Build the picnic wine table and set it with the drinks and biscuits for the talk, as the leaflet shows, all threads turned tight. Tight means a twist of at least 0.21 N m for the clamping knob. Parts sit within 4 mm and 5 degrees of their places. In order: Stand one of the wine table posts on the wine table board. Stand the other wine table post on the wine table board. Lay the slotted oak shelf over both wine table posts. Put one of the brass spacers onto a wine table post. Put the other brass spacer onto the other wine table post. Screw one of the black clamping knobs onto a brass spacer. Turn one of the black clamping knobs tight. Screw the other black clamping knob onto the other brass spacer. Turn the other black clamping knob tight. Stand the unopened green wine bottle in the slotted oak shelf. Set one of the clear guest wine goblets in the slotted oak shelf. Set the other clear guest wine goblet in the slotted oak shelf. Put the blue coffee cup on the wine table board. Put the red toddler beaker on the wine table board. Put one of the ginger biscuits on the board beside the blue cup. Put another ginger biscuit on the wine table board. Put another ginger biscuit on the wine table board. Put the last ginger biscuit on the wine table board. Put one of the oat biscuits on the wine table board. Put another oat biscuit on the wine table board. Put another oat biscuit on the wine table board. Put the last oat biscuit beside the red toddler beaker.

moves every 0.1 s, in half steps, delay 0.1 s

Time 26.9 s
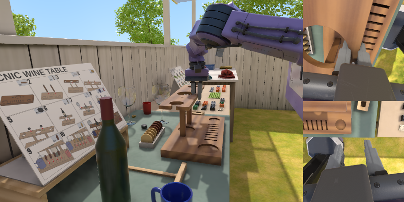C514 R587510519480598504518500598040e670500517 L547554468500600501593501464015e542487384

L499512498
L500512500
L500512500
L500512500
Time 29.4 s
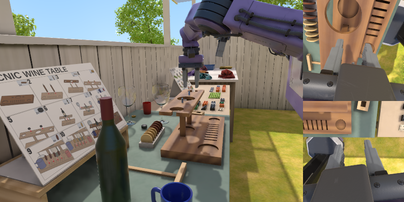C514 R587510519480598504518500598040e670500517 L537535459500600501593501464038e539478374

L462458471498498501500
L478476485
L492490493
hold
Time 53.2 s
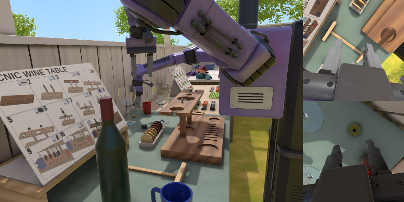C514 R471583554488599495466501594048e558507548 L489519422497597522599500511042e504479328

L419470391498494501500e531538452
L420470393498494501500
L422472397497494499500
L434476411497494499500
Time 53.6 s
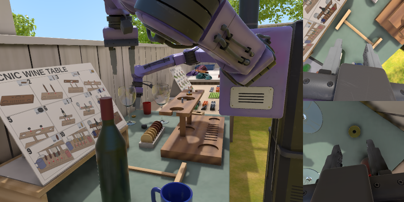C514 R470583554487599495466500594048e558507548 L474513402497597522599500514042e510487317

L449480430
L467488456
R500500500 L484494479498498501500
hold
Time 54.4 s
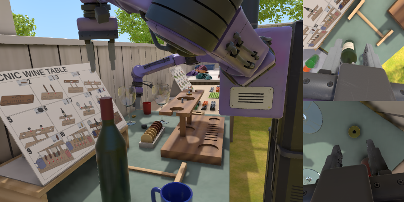C514 R470583554487599495466500594048e558507548 L465510390496598521599500517042e512488315

R478534496
R469556494502500499500
R470566495
R480562497
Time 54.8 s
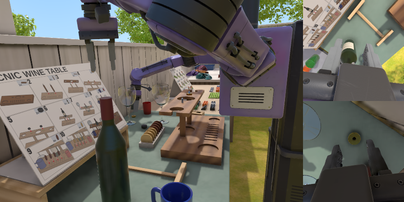C514 R466591553488599495466500594048e552511544 L465510390496598521599500517042e512488315

R491550500
R498532501
hold
R500506500
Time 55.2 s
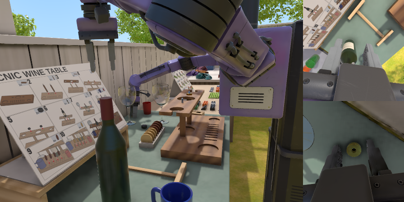C514 R465598553487599496466500594048e550515541 L465510390496598521599500517042e512488315

hold
hold
hold
R500500500500500500460
R500500500500500500460
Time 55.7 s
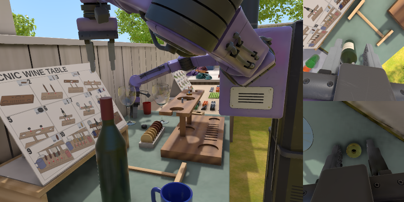C514 R465598553487599496466500594048e550515541 L465510390496598521599500517042e512488315

R500500500500500500460
hold
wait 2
R502496499e509504504
R507472501
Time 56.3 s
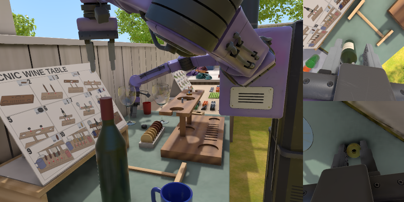C514 R465598553487599496466500594026e550515541 L465510390496598521599500517042e512488315

R516442500
R534408500498500501500
R549390494
R560380484e577438547
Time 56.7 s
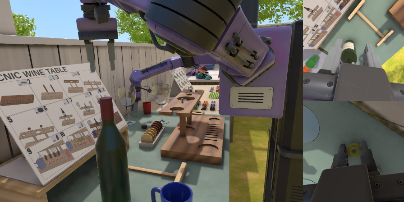C514 R469585553486599496466500594026e557508547 L465510390496598521599500517042e512488315

R561378470497498499500
R557384449
R550390428
R542400409
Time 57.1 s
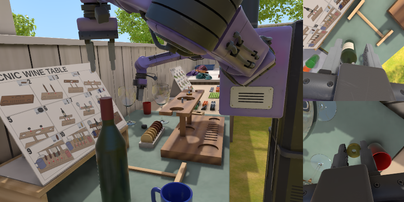C514 R479566546486599495466500594026e569498553 L465510390496598521599500517042e512488315

R535406400e526458502
R530416391e514462497
R529422385499502498500e502462492
R532428381e498458488
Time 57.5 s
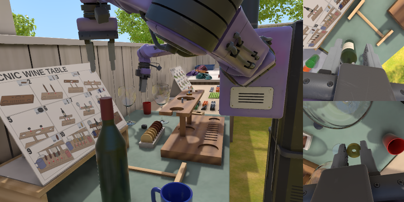C514 R484551529486599495466500594026e573491553 L465510390496598521599500517042e512488315

R535432379e494456485
R543440377501500497500e494458485
R550446378
R559456378
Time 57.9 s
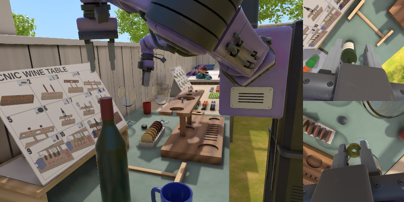C514 R491541509487599496466500594026e572484550 L465510390496598521599500517042e512488315

R565462379
R572470380e496460480
R577476382500500500500e495460478
R583484383e491460475
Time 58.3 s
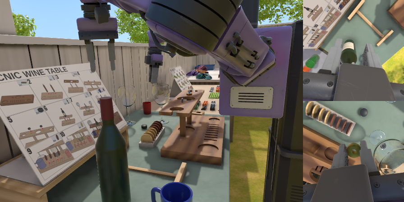C514 R500535491487599496466499594026e572478548 L465510390496598521599500517042e512488315

R585488384e488456470
R589494387e486454465
R589496387e480452458
R587500392e476452451
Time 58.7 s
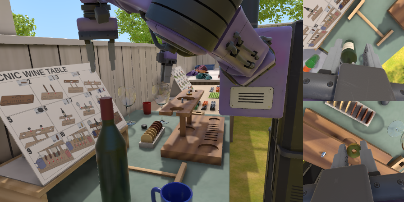C514 R514533472486599496466499594026e570471543 L465510390496598521599500517042e512488315

R580504398e473454449
R562518421
R544528447
R523524472
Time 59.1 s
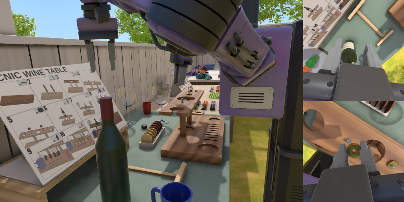C514 R528536456486599496466499594026e565463534 L465510390496598521599500517042e512488315

hold
hold
R502502499
hold
hold
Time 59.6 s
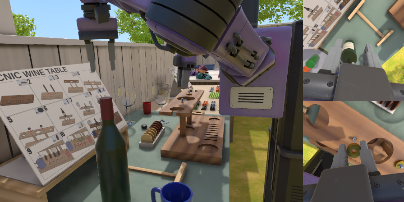C514 R529537454487599496466500594026e564462533 L465510390496598521599500517042e512488315

R497518499
R496536500501500497500
R496550500
R496550502e475520500
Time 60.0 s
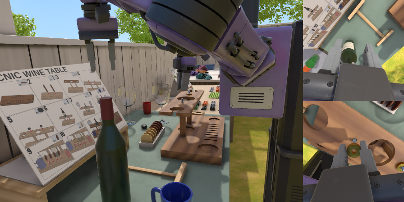C514 R528542454488599496466500594026e562463532 L465510390496598521599500517042e512488315

R498534501
hold
hold
hold
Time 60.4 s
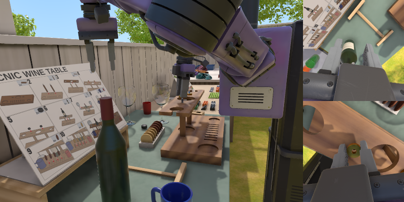C514 R528546454488599496466500594026e560465532 L465510390496598521599500517042e512488315

hold
R500500500
R500502500
R501506502499500503500
R501510502
R501514502
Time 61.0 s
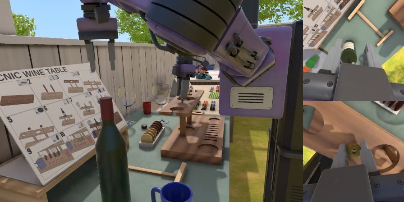C514 R528547454488599496466500594026e560466532 L465510390496598521599500517042e512488315

R502514499
R502514499
R500514500
R500514500
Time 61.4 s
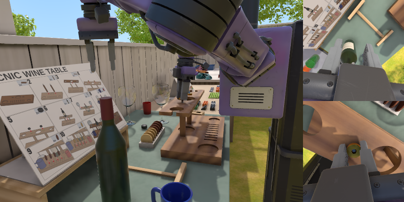C514 R528549454487599496466500594026e559466532 L465510390496598521599500517042e512488315

R500514500
R500514500
R500512500
hold
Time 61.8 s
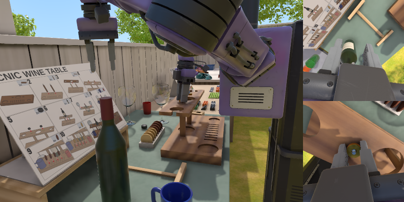C514 R528552454487599496466500594026e558467532 L465510390496598521599500517042e512488315

hold
hold
R500502500500500500526
hold
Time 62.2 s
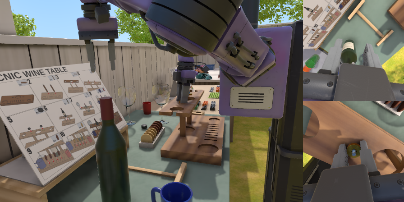C514 R528552454487599496466500594026e557467532 L465510390496598521599500517042e512488315

hold
hold
R496490502
R490470503
R467458506498502501500e512498510
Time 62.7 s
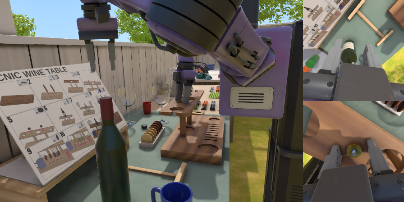C514 R528552454487599496466500594052e557467531 L465510390496598521599500517042e512488315

R439456512498506501500e504504507
R408472520498510501500e488516504
R388496528500510500500e474524498
R379518533500510500500e463534495
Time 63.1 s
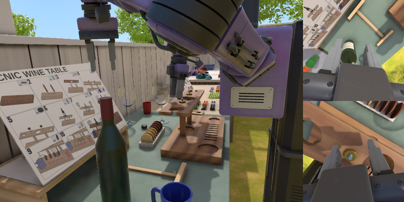C514 R520546456486599495469500595052e558467533 L466510390496598521599500517042e512488315

R378534536500508500500e458538493
R382546538e454544491
R385554539499506503500e453548489
R386560541499506503500e454550486
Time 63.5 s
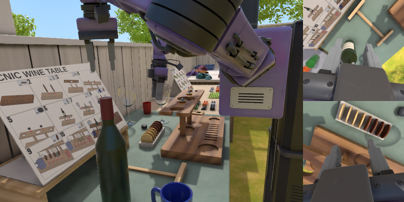C514 R500550461487599496473501596052e552473531 L465510390496598521599500517042e512488315

R386562541499506503500e453556484
R387566540502506504500e454560482
R390568541500506504500
R393570541500506504500
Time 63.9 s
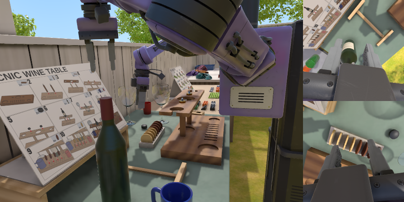C514 R478561469486599496477501597052e542485528 L465510390496598521599500517042e512488315

R393572541500506504500
R395572541500506504500e458570464
R396574540500506504500e459576458
R406566537e463576456
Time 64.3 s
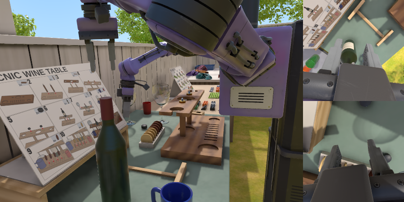C514 R463572475485599496480501598052e536493524 L465510390496598521599500517042e512488315

R423554530500504504500
R448536521
R472520511
R488508504
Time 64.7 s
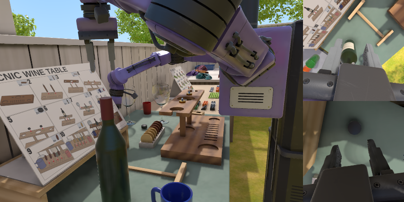C514 R449581480484599496482501598052e531504517 L465510390496598521599500517042e512488315

hold
hold
hold
R487514498
R475532495500498500500
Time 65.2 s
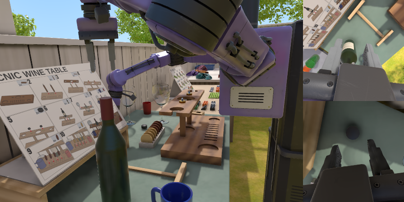C514 R447582481483598497483500598052e530505516 L465510390496598521599500517042e512488315

R469554494
R473566496
R483560498
R493548499
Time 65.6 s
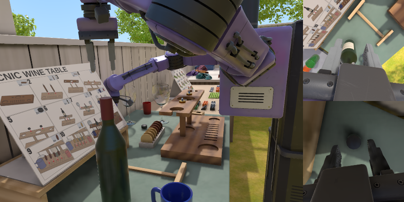C514 R443589480483599496482501598052e528511509 L465510390496598521599500517042e512488315

R498534501501498502500
R500526500
R500518500
hold
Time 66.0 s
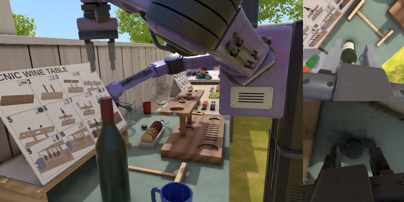C514 R442597480483599497481500598052e527515506 L465510390496598521599500517042e512488315

hold
hold
R500500500500500500460
R500500500500500500460
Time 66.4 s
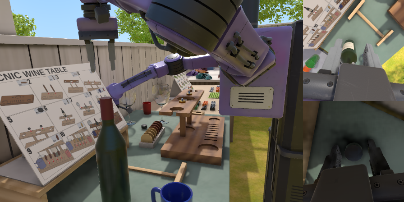C514 R442598480483598497481500598052e527516506 L465510390496598521599500517042e512488315

R500500500500500500460
R500500500500500500490
R500500500500500500490
R500500500500500500490
R502496499
R506472499
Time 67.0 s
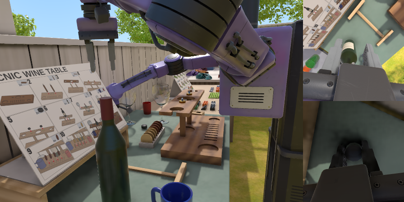C514 R442598480483598497481500598031e527516506 L465510390496598521599500517042e512488315

R512442496e504462529
R522408490e510440544
R535386481499500498500e520424550
R548374475e520412546
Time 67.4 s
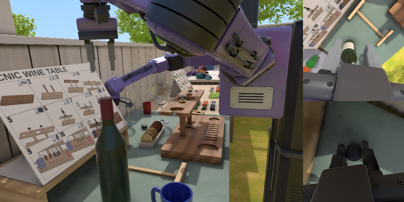C514 R444588479483598497481500598031e528511510 L465510390496598521599500517042e512488315

R556374470e527410542
R561374465e530412534
R564376463e531416529
R564378463e531420520
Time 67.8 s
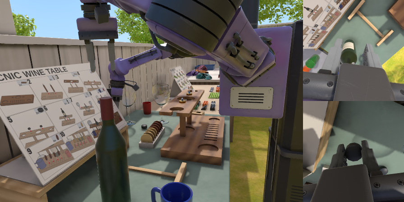C514 R455564473483598497481500598031e534492519 L465510390496598521599500517042e512488315

R564378463e533422514
R562380463e534426509
R560382463e534430504
R553398467e529442498
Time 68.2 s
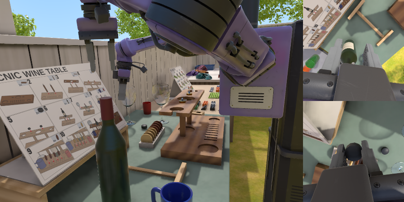C514 R465544467483598497481500598031e540479521 L465510390496598521599500517042e512488315

R541420476
R526452484
R512476493
R504494498500500500500
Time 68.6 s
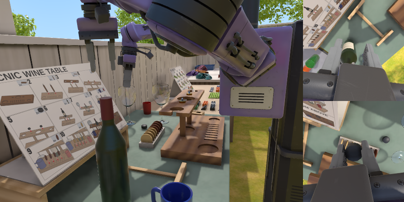C514 R471534464483599497481500598031e543473521 L465510390496598521599500517042e512488315

hold
hold
hold
R500496500 L500496500
R500482500e500484500 L500482500e498484501
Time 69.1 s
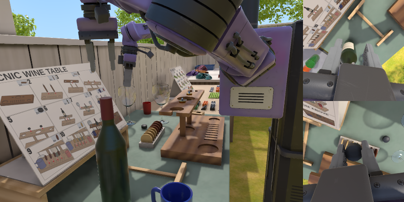C514 R471534464483599497481500598031e543473521 L465510390496598521599500517042e512488315

R500464500e500466500 L500464500e498466501
R500444500e500448500 L501446502e498450501
R503436501e502440499 L503436501e499440503
R502436499e502440499 L502436499e499440503
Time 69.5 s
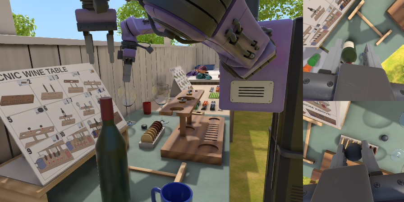C514 R471526464483599497481500598031e543466521 L465502390496598521599500517042e512481315

R500444500e500444500 L500444500e500444500
R500458500e496452502 L500458500e501452497
hold
hold
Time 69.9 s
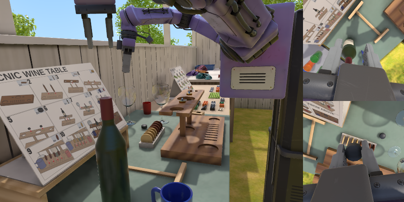C514 R471518464483599497481500598031e543459521 L465495390496598521599500517042e512474315

hold
hold
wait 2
B498500498
B489500489
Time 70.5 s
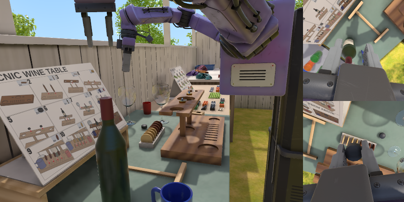C514 R471518464483599497481500598031e543458521 L465494390496598521599500517042e512473315

B474501472
R507496501 L507496501 B459502456
R514492501 L514492501 B451502448
B451502451
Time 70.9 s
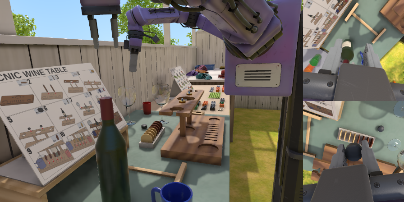C514 R481519469484599498488500599031e559458521 L470495396498598521599499510042e513473317

B460501459
B477501475
hold
R484508504 L483508502
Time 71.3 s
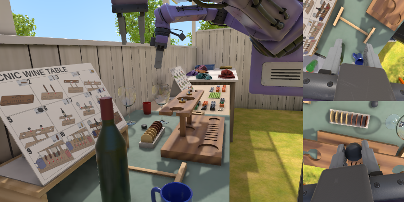C514 R506517474482598500500500600031e586458518 L487493403499598521600501498042e516472321

hold
hold
R509494495
hold
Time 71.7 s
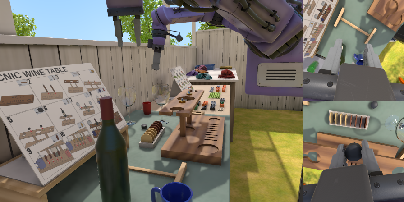C514 R503518475483599500500500600031e585458518 L484495404500598521600500498042e516472321

L500500500
hold
hold
hold
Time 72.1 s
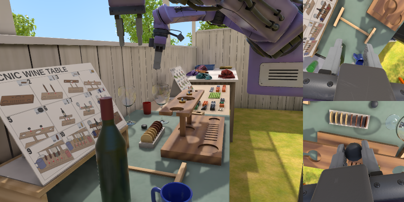C514 R503518475483599500500500600031e585458517 L484494404500598521600500498042e516473321

hold
R520504487500504500500
R539512470500508500500
R562524451500512500500e520480503
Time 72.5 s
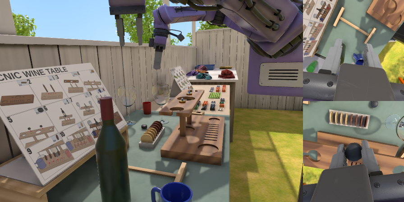C514 R505518474483598500501500600031e586456518 L485494404500598521600500498042e516472321

R578532438500514500500e519478501
R588544430500516500500e513478495
R587552429500518500500e507476487
R580562432499518498500e499482480
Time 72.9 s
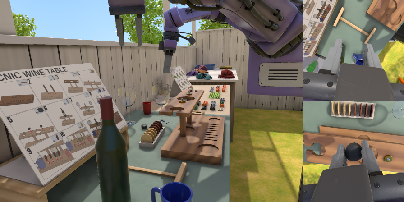C514 R518524464482598502509500600031e589453517 L485494404500598521600500498042e516472321

R568564441499516498500e490486478
R548562458e486498482
R530556475500506500500e484506488
R513538491e488508495
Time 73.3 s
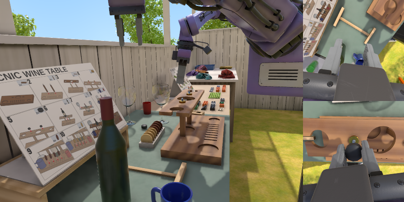C514 R528535454483598503517500598031e587451514 L485494403500598521600500498042e516473321

hold
hold
hold
hold
